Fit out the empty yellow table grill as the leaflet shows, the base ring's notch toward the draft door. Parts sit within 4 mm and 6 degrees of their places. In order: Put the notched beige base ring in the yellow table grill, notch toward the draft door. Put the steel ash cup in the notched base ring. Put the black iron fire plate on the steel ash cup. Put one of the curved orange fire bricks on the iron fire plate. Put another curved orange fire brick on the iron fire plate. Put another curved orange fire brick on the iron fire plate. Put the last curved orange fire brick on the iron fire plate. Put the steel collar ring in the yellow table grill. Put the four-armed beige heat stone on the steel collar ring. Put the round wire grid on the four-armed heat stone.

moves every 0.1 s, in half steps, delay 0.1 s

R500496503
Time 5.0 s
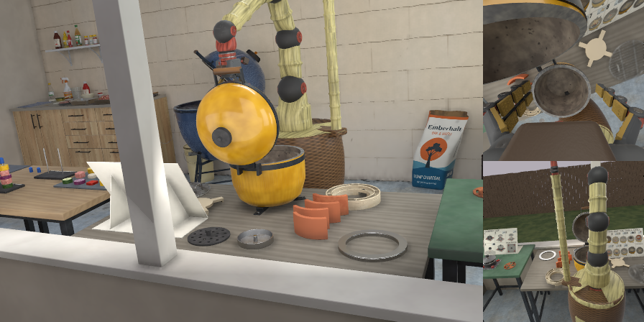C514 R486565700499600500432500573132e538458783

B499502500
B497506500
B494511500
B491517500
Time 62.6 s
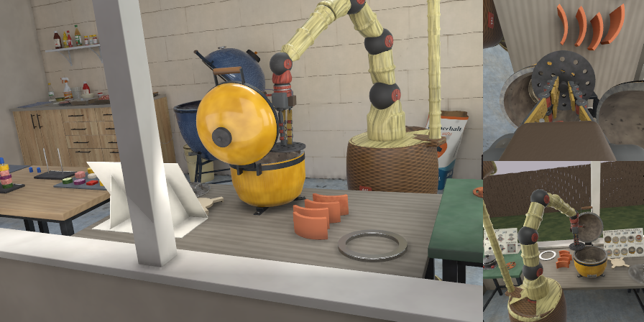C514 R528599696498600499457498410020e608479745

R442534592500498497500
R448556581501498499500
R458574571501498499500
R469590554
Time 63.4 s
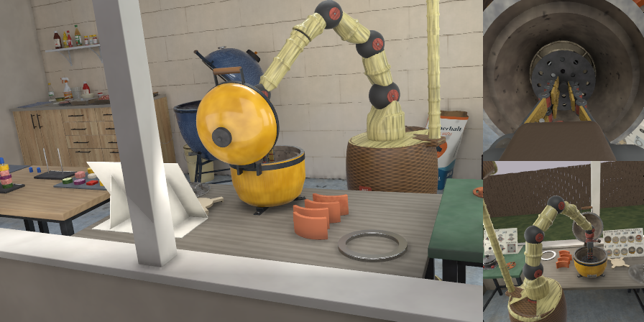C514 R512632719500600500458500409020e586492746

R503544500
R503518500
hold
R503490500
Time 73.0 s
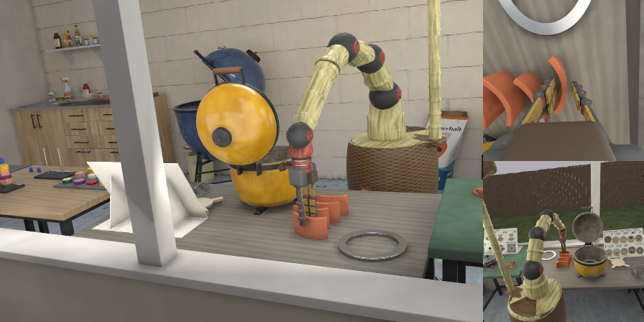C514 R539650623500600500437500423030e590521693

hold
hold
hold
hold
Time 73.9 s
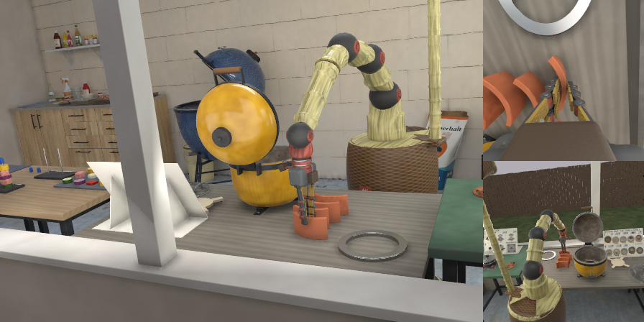C514 R539650623500600501437500423015e591521693

R500432506499504501500
R501412513500510503500
R500396523500524508500
R499392535500538511500
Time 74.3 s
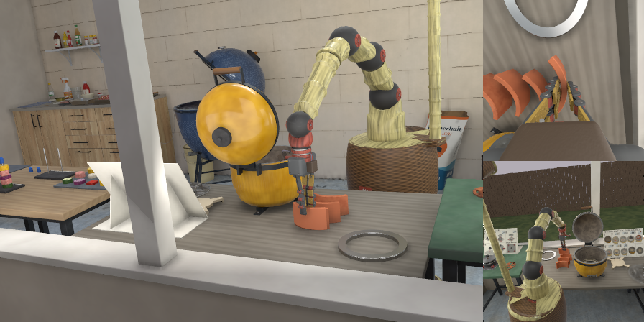C514 R539636624498600500433499426015e595510699

R501398552500552511500
R503406565500560511500
R503420576499564510500
R501426583497564508500
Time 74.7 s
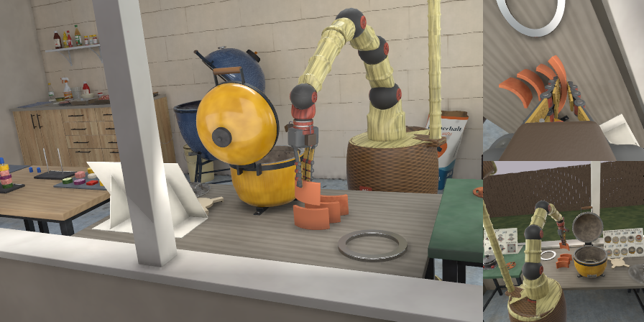C514 R539617635489599501410491456015e603496711

R499434589494564506500
R497438593494564503500
R494444596494566500500
R489448596494566500500
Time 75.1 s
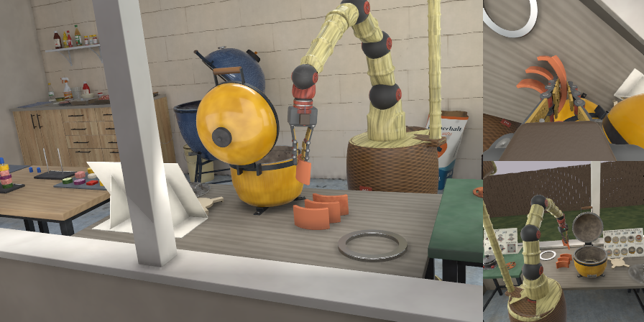C514 R539604654486599502401486501015e609485726

R484454598494564500500
R482458598496564499500
R477462599494564497500
R475468599494566497500
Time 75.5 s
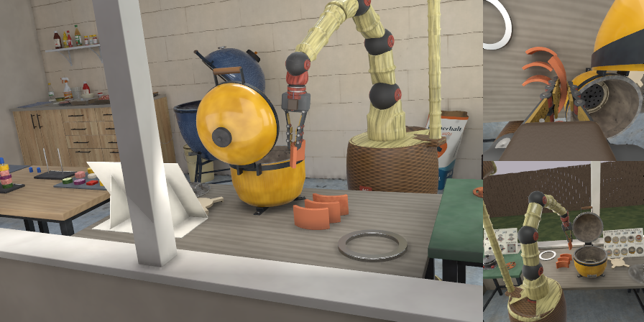C514 R536596673488599503412488546015e613479738

R473476600496566496500
R473484600496564496500
R473492600496564496500
R475498602496564496500
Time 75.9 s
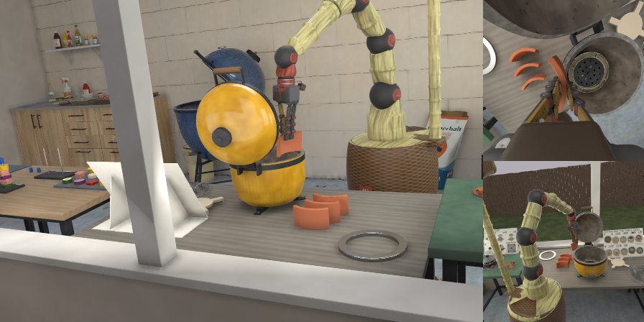C514 R531592691492600503438493578015e614478745

R479508603496564496500
R480516602497564497500
R482526600499564496500
R484536598499564496500
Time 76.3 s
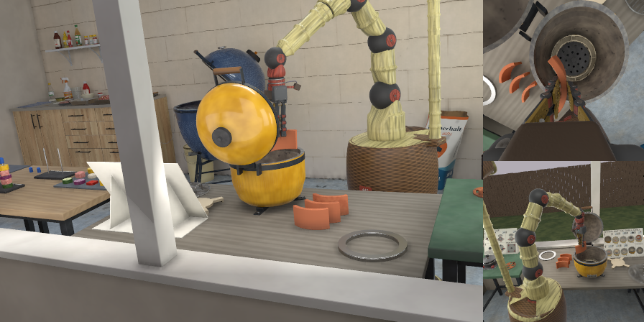C514 R526595715496600502485498599015e612477753

R486548596499564496500
R490556592500560497500
R494572576501550499500
R496584558500538500500
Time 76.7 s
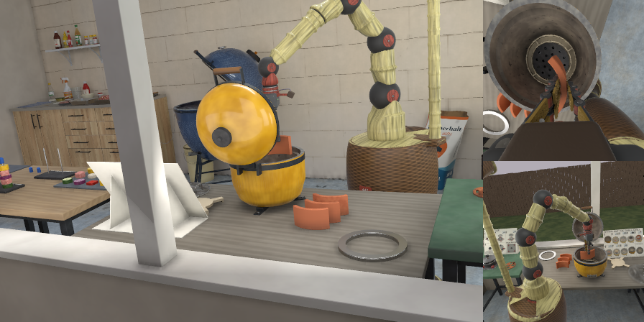C514 R523604732500600500525499597015e608479756

R499590533500522500500
R503584511
R503564500
R503542497
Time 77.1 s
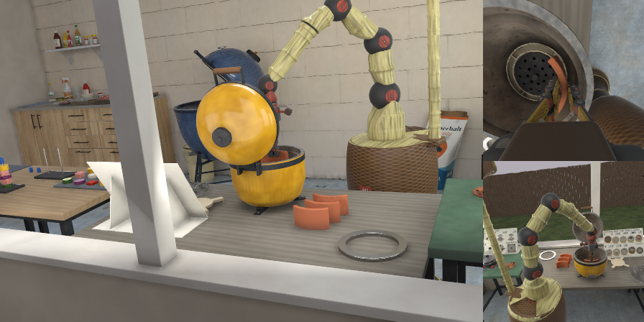C514 R522625740501600500542499591015e596486757

R504520499
hold
hold
hold
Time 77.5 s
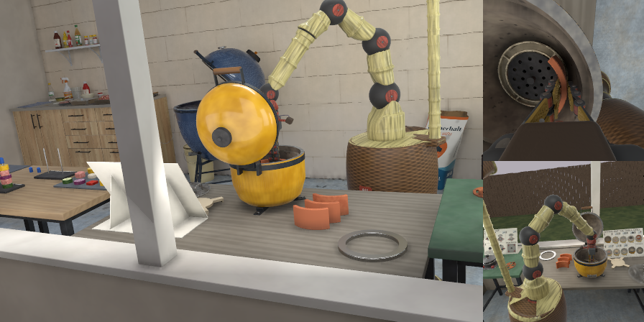C514 R522629740501600500542499591015e595487756

hold
hold
R504496499
R504496496
hold
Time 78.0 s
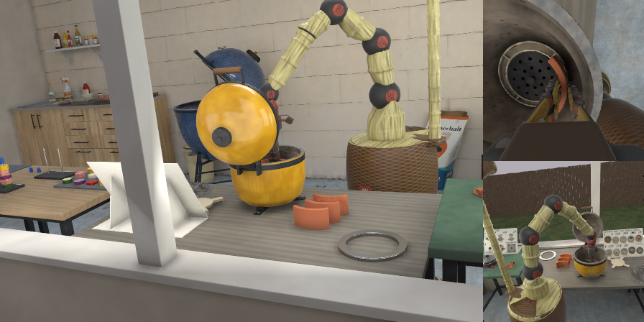C514 R522629740501600500542499591015e595487756

hold
R503494500
hold
R504496501
R504502501500502503500
R503506503
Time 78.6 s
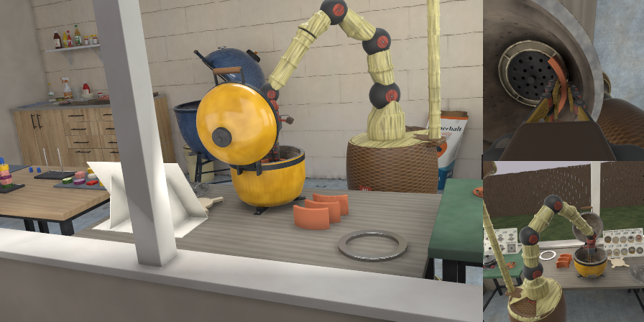C514 R522629740501600500542499591015e595487756

R504506501500500503500
R503506500
R503506500
R501506501
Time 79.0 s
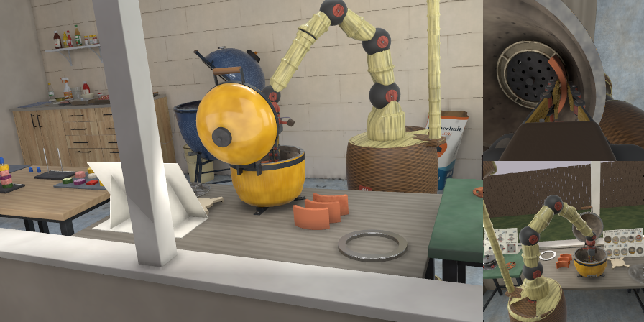C514 R522632740499600500542500591015e594488756

R501506501
R503506500
R503506500
R503504500
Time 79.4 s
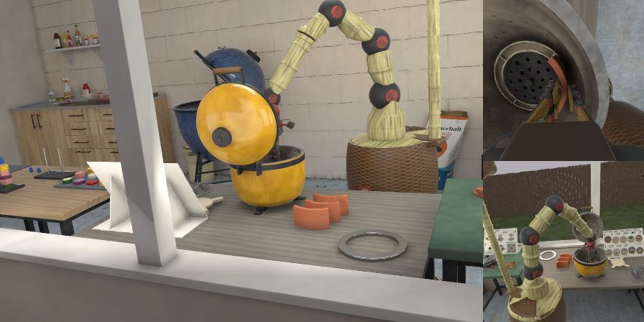C514 R522634740499600500542500591015e593489756

R503494500
hold
hold
hold
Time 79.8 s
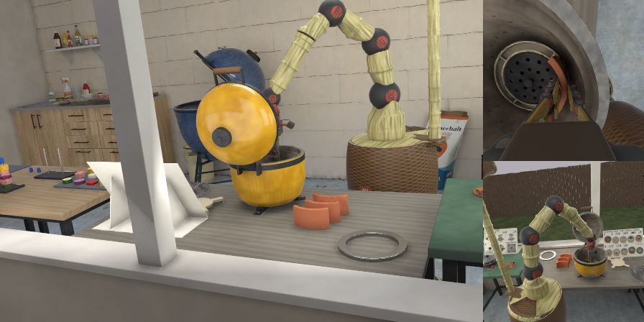C514 R522634740499600500542500591015e593489756

hold
hold
R503496500500500500510
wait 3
R503498500
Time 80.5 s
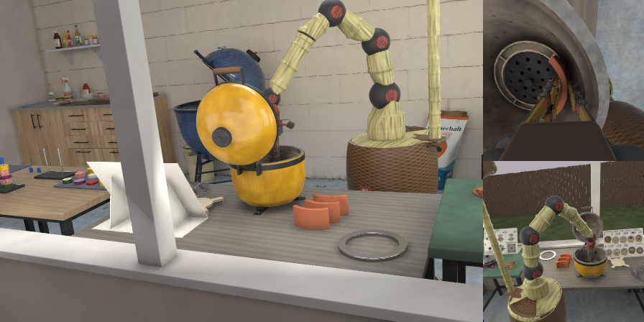C514 R522634740499600500542500591025e593489756

hold
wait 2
R503480500
R503462500
R503440497
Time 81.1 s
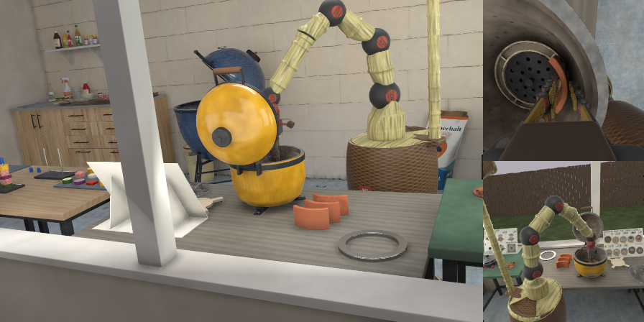C514 R522630740499600500542500591025e595487756

R506428494
R510424487
R516432476
R530440450
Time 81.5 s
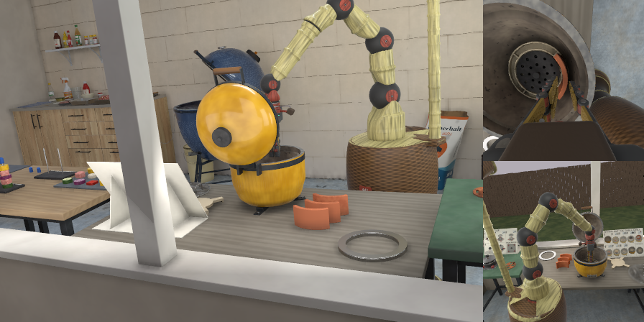C514 R524616737499600500542500591025e604482757

R544446428500500500523
R555456414
R561466408499498499500
R559474404
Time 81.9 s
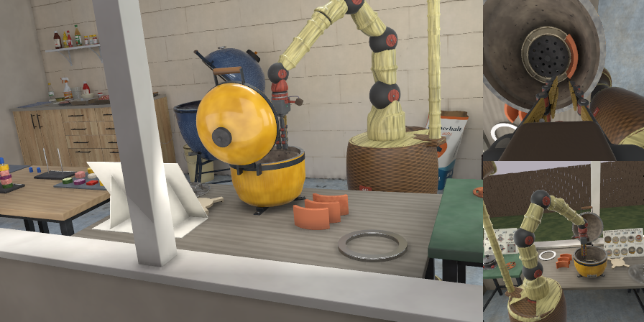C514 R534607720498600501542500591025e613478754

R559482404
R559490404
R561500402
R559512404
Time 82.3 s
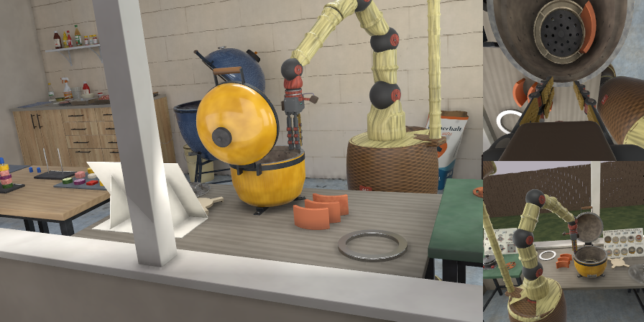C514 R544605703498600501541500591048e617477750

R559524407
R557538409497498497500
R554550415
R548562421
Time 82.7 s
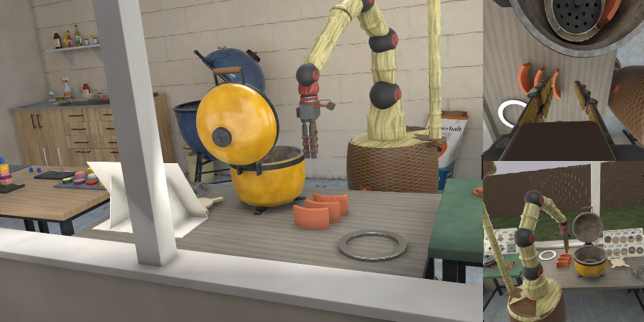C514 R557613681499600501541500591048e617480739

R544572431499500499500
R533580450
R520580469
R508566489
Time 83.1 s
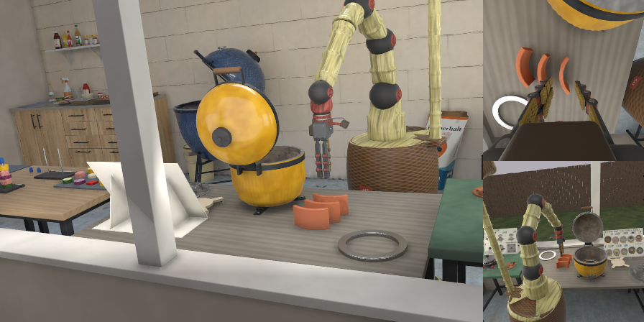C514 R564627669500600502541499591048e614485730

R504548499
R500522503
R500506503
hold
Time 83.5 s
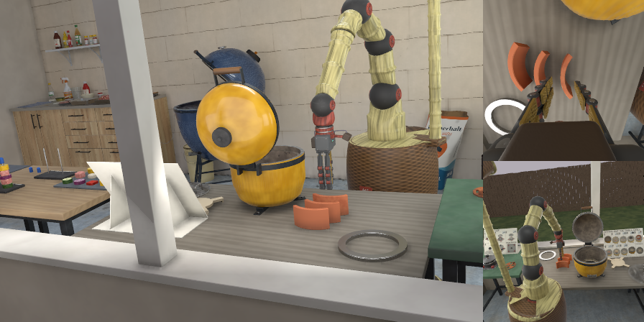C514 R565635668500600501541500591048e610490724

hold
hold
R500498503
hold
R500498506
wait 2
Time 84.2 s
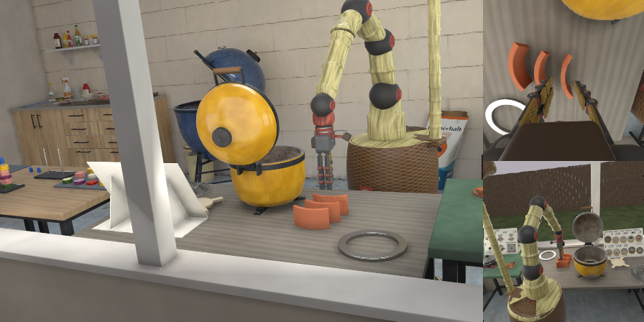C514 R565636669500600500541500591048e610490724

hold
R499514501
R497530500
R499546501
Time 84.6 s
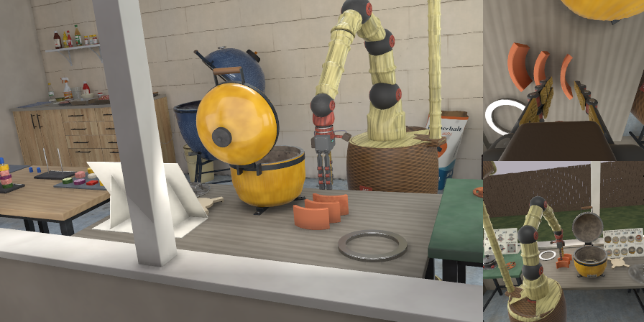C514 R564638669500600500541500591048e608492723

R500550500
R501550504
R501538504
R500520503
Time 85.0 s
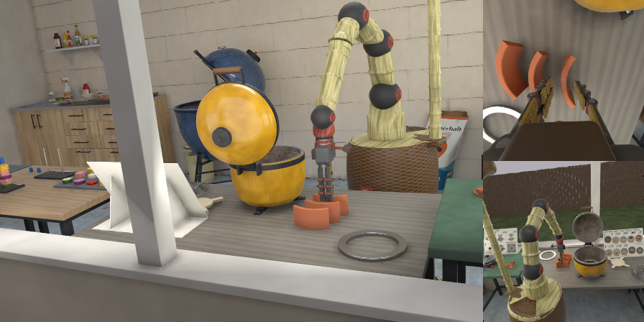C514 R564648668500600501541499591048e605497718

hold
hold
R500496503500500500460
R500496503500500500460
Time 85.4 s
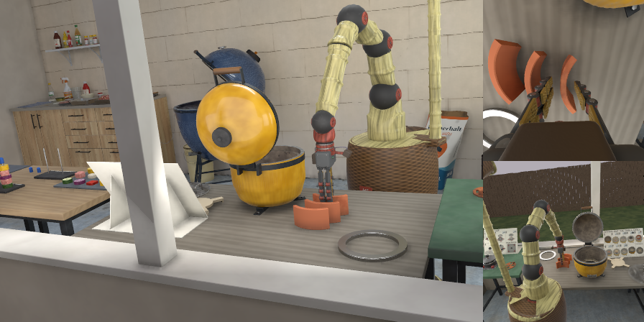C514 R564650668500600500541500591048e604497718

R499496501500500500460
hold
hold
R501498501499500501460
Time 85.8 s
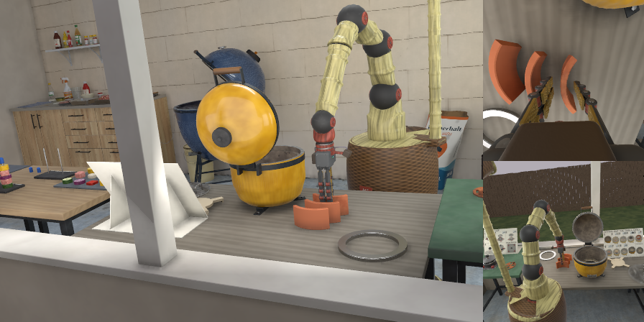C514 R564650668500600501541499591044e604498717

R501496501499500501460
R501496504
hold
R500498503
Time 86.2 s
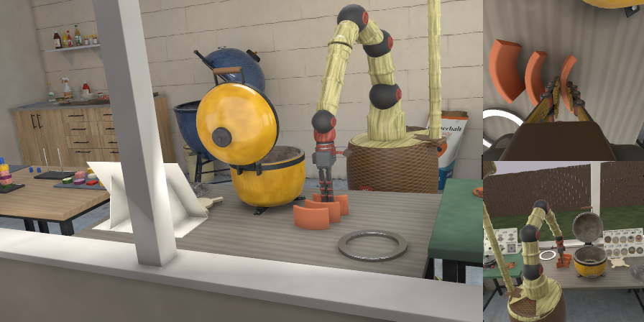C514 R564650668499600500541500591013e605497718

hold
hold
hold
hold
